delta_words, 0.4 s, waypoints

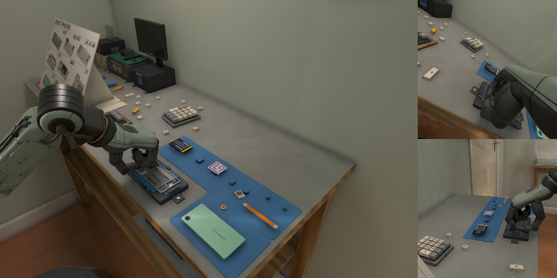R -185 440 521, -5 100 7, 76 -1 64, 0, tips 22 43 129, 25 68 130, 8 54 76, -13 51 67. Camera 461, -1 56 83, 100 2 0

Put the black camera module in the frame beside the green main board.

R down 3t501504498i500498499m500500499r500501500
